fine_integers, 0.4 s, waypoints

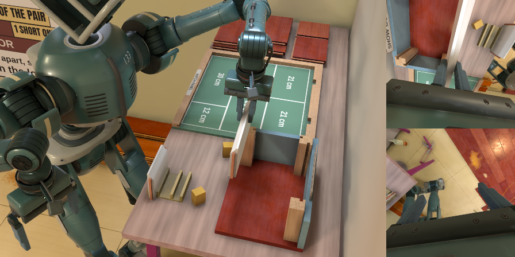R 342 -370 239, 0 0 -100, 0 -100 0, 110. L 445 158 257, -2 0 -100, -90 -43 2, 17. Base. Camera 958 -643 1012, -50 58 -65, 76 65 0
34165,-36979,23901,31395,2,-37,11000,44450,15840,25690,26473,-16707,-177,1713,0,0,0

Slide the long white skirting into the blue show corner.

34173,-36986,23931,31396,2,-38,11000,58412,23944,23330,26455,-16686,-55,0,-4,-6,0
